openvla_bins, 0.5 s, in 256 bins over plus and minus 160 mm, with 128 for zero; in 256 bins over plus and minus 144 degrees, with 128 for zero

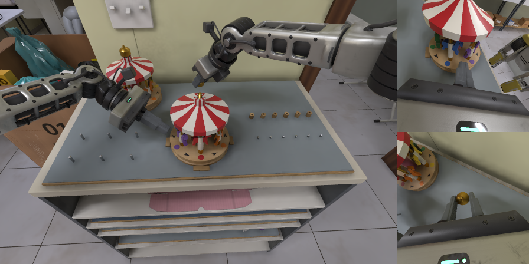R 7 -160 608, -39 24 89, 73 -51 45, 29. L -88 -9 502, 83 53 20, -30 71 -64, 0. Base. Head -2 48. Camera 432, 0 -67 -74

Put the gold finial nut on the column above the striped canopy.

135 139 48 128 96 93 0 128 128 128 128 128 128 0 128 128 128 128 128
